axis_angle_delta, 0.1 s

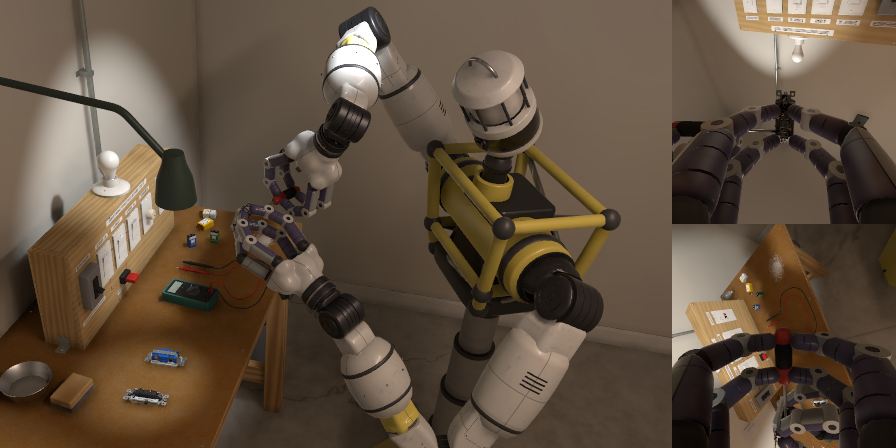R 601 -141 1278, 32 -43 -84, -51 67 -54, 18, tips 30 -23 209, 29 21 209, -29 18 209, -29 -19 209. L 718 -36 1273, 56 -74 37, 80 60 0, 11, tips 30 18 232, 29 -19 234, -29 -19 235, -29 21 234. Camera 936 1361 2171, -26 -81 -53, -96 26 8

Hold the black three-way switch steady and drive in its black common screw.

right position: 0.0 0.2 -0.1; rotation: 0.79 0.61 0.00 9.5; gripper: 0.3; thumb: 0.0 1.5 -1.0; index: 0.0 -2.4 -1.3; middle: 0.0 -2.0 -1.1; ring: 0.0 2.1 -1.2
left position: -0.2 -0.2 0.0; rotation: 0.04 -0.53 -0.85 0.3; gripper: 0.0; thumb: 0.0 -2.3 -1.1; index: 0.0 3.7 -2.0; middle: 0.0 4.2 -2.3; ring: 0.0 -4.0 -2.1
